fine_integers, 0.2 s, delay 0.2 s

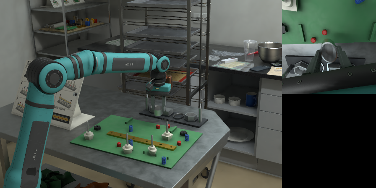R 797 82 96, -1 0 -100, -63 77 1, 39. Camera -188 -1311 799, 50 79 -35, 84 -55 -3
79701,8185,9557,10535,-29546,-91,3901

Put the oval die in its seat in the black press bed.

90600,8998,8587,6614,-30661,-27,2913
